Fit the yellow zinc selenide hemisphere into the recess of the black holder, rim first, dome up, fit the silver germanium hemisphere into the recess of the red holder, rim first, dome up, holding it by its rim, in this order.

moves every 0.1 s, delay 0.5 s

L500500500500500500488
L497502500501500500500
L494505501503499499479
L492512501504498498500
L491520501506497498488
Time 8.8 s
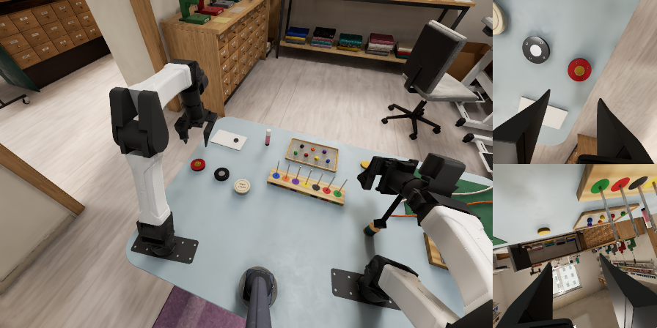C550 R595629341495551586401488502075 L449628378499600500402499520075

L493525501506497498500
L495527501506497498500
L497524502506497498500
L497520502505497499500
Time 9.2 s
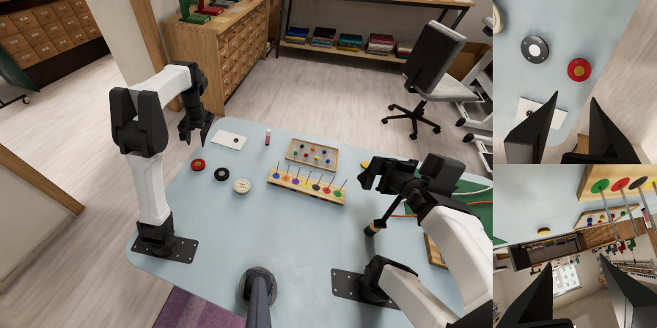C550 R595629341495551586401488502075 L448631378500600501402500519052

L498513501
hold
hold
hold
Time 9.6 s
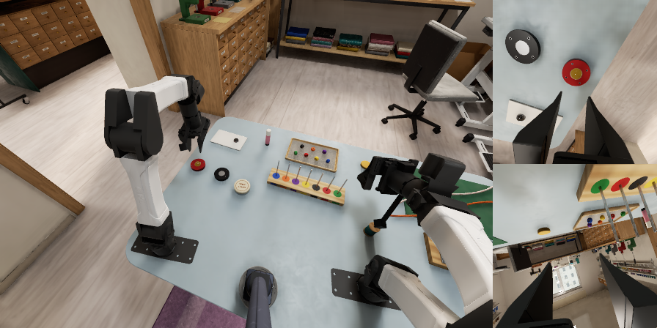C550 R595629341495551586401488502075 L446640379501600507401500516040

L500510497499500499500
L500522494497502499500
L500529492
L499529493496501500500
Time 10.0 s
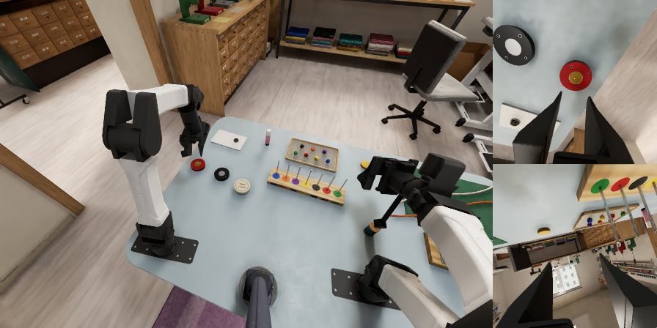C550 R595629341495551586401488502075 L446644379501600509401500515040

L499523494
hold
hold
hold
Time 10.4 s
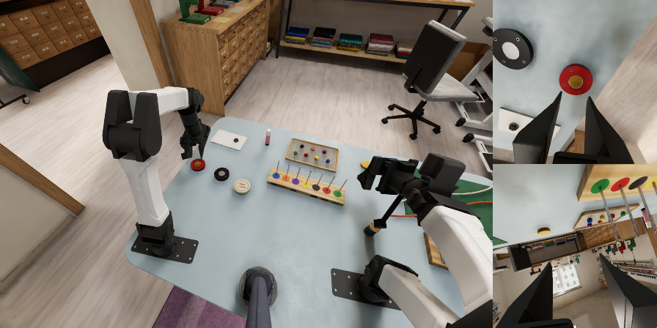C550 R595629341495551586401488501075 L446649377502600507401501517040

L499503499500500500492
L499502499501499500500
L500505498500499500500
L500507498499500500500
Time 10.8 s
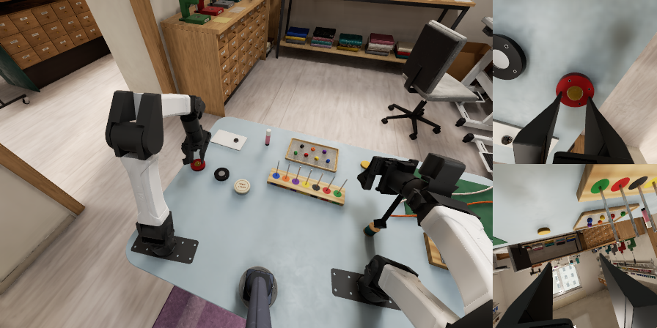C550 R595629341495551586401488502075 L446653376502600505401501517040

L499506499
hold
hold
L500504499499500500497
L499502499500500500500
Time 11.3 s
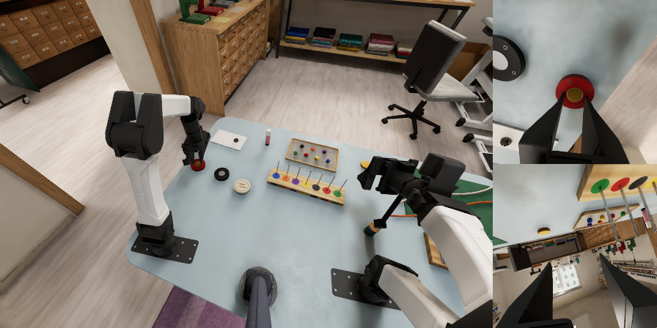C550 R595629341495551586401488502075 L446654376502600505401501516032

L499502499500500500497
L500502499
L500502499500500500497
hold
L499502499500500500497
hold
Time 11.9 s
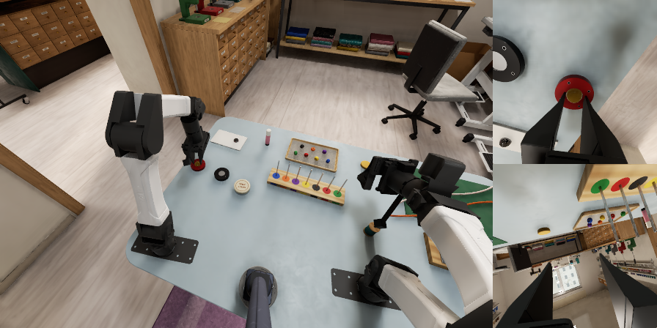C550 R595629341495551586401488502075 L446654376501600505401500516027

hold
hold
hold
L499494501501500500500
L500486502502501500500
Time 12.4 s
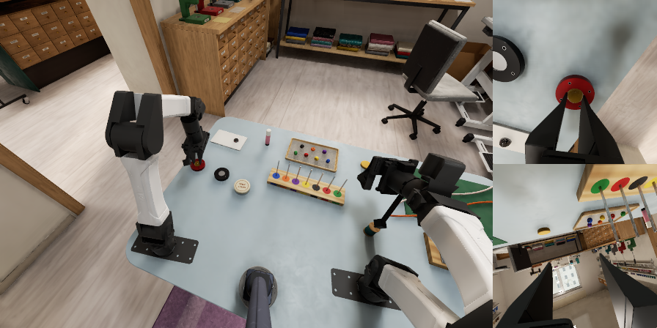C550 R595629341495551586401488502075 L446654376501600505401500516024

L503479501502503500500
L508473501502506500500
L519470496501509500500
L531472489500512501500
L540484478497515501500
L544497471495516502500
L543507474496515501500
L539514478497513501500
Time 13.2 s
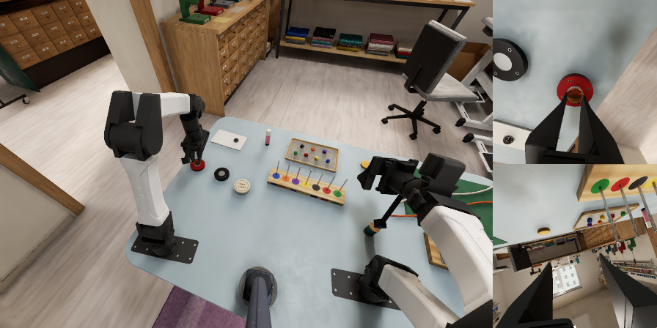C550 R595629341495551586401488501075 L447649375501600504402500520024

L528520483497511501500
L518522487497509501500
L510518491498506501500
hold
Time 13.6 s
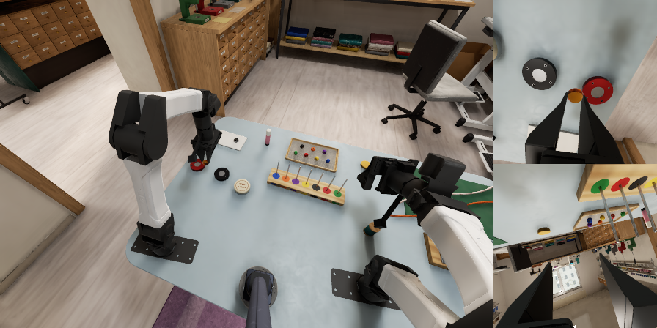C550 R595629341495551586401488502075 L461645368501600500407501536024

hold
hold
L504504501499501500500
L507504503499501499500
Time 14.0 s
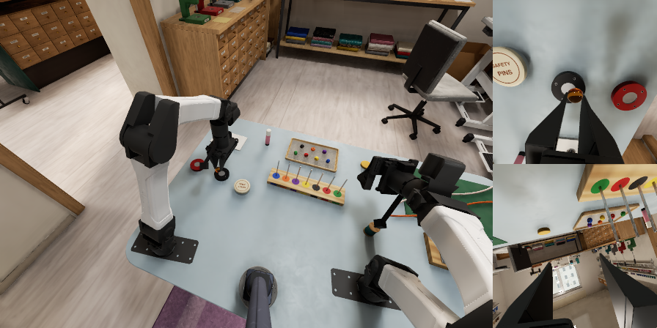C550 R595629341495551586401488502075 L470650364500600499412501548024

L507503504
hold
L505500504501500499500
hold
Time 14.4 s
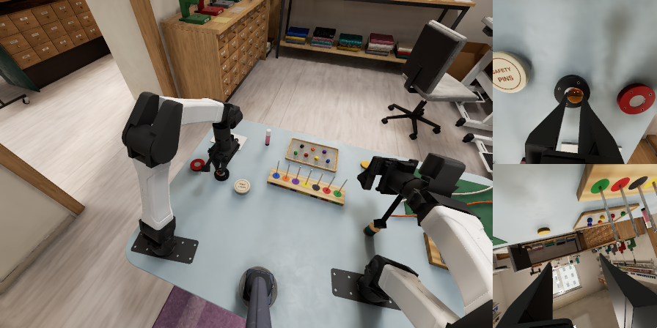C550 R595629341495551586401488501075 L471651363500600499413501549024

L504500502
hold
L504501502
L502504500500497500500
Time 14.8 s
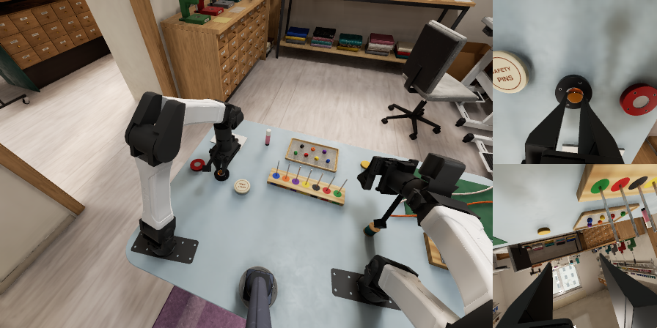C550 R595629341495551586401488502075 L471652364501600498413502549024

L500507497499495501500
L501508498
L501507499499498500500
L502506501
L503505501
L502504502
hold
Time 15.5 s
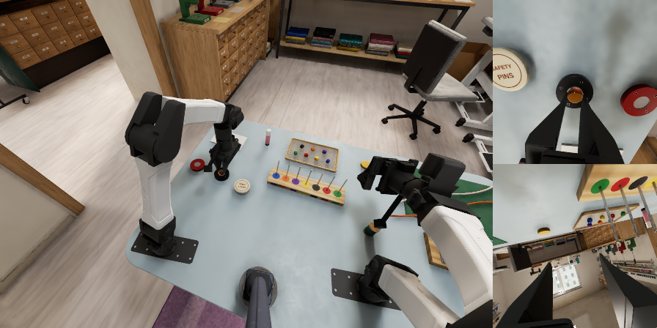C550 R595629341495551586401488502075 L472653364501600498411501545024

hold
L502499502501500500500
L502497502501500499508
hold
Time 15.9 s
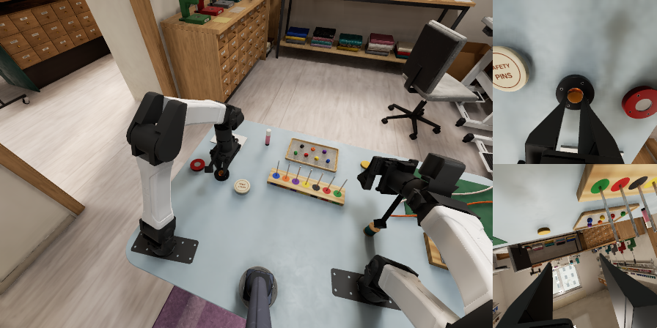C550 R595629341495551586401488501075 L472654364500600498411502545024

hold
hold
hold
hold
L502490502502500499500
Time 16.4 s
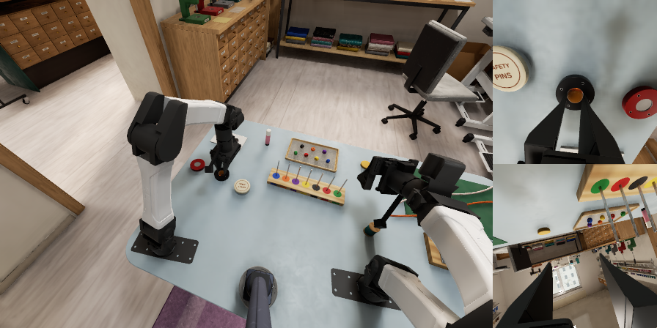C550 R595629341495551586401488502075 L472654364501600498411502545032

L502482503502500499503
L501476507503500499500
L502473513505500498504
L505476525506499498500
L508480537506499498503
L510485548507499497500
L511493553507499497500
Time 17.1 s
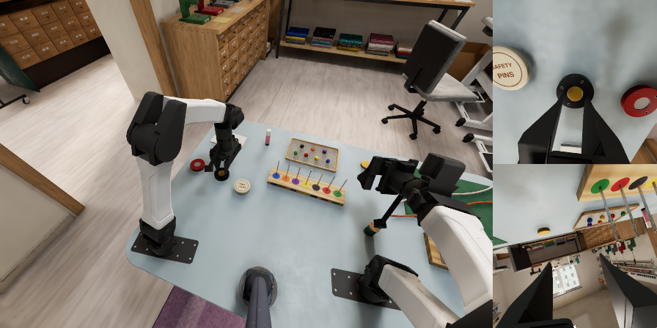C550 R595629341495551586401488502075 L472651364500600498411501545035

L510500553507498496500
L511504554507498496500
L511508557508498496500
L513511560509499495500
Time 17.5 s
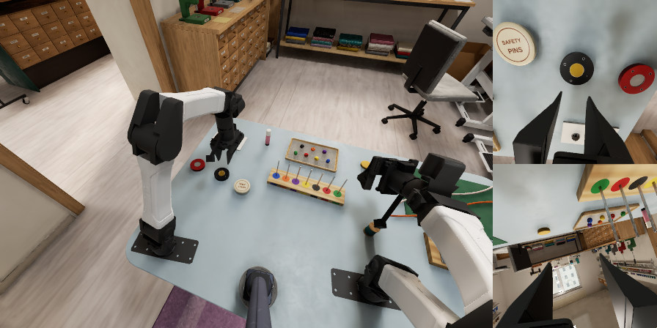C550 R595629341495551586401488501075 L475643375504600506410501544040

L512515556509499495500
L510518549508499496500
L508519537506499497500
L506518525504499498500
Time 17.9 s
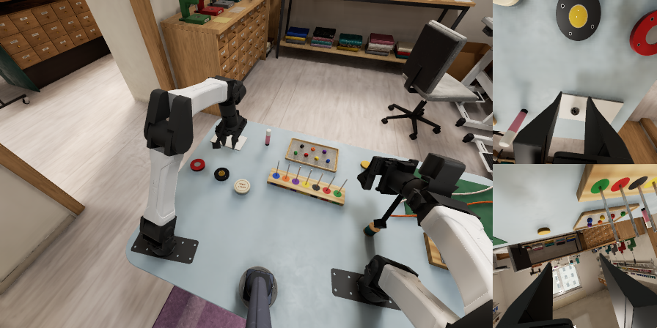C550 R595629341495551586401488502075 L479643393509598515409501542040

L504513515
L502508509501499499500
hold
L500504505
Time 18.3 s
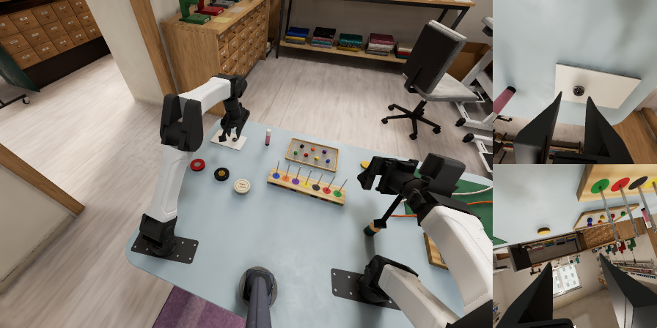C550 R595629341495551586401488502075 L483647410513596525409502541040

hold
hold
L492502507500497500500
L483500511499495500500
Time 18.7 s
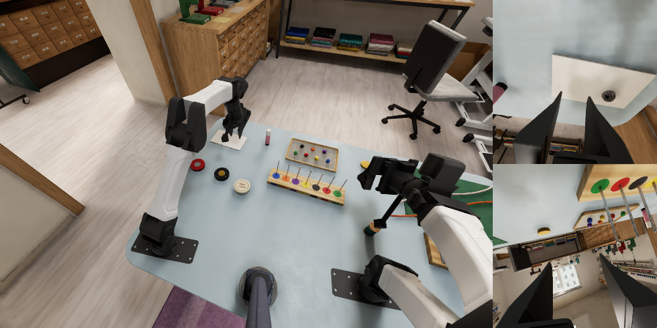C550 R595629341495551586401488502075 L484650412513596526409501541040

L473499517499493500500
L468499521499491500500
L470502519499492500500
L476505514499493500500
L485506508
L492506504
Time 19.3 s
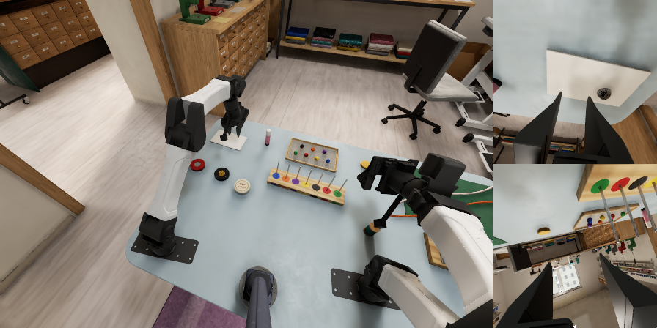C550 R595629341496551586401488502075 L480649416512596527407501537040

hold
hold
L499505501500499499500
L500505501501499499500
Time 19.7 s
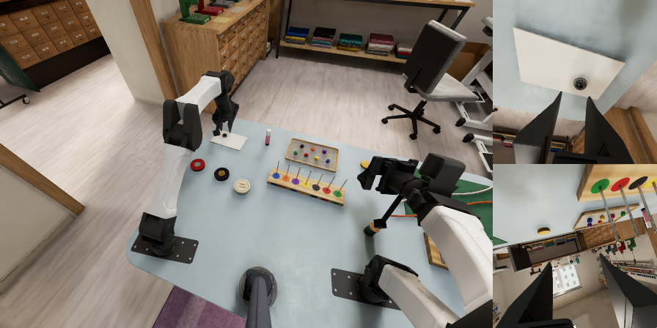C550 R595629341495551586401488501075 L471649421510595528405501530040

L499509500
L498508498500500499500
L499501499501500499500
hold
hold
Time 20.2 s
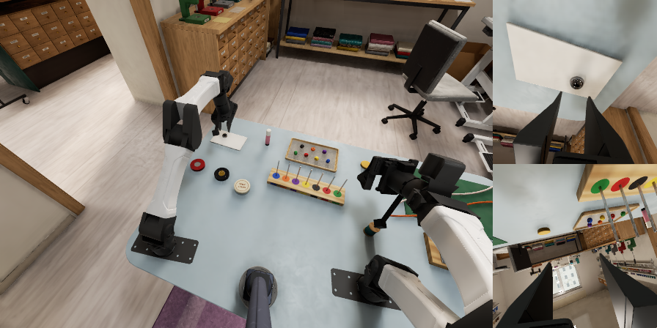C550 R595629341495551586401488502075 L471650422510595529405501530040

hold
L500495501501500499497
L500497501501500500496
L500497501
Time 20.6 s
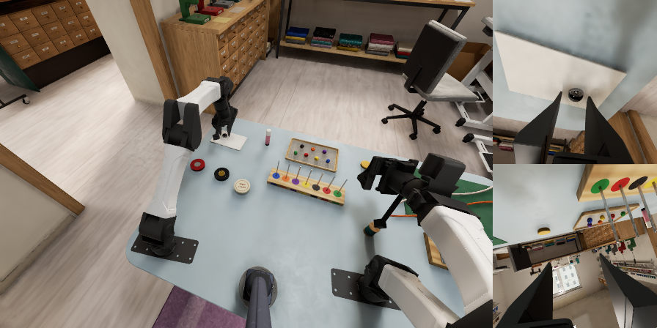C550 R595629341495551586401488502075 L471654421510596527405502530040

L499497502501500500497
hold
L500497501501500500497
hold
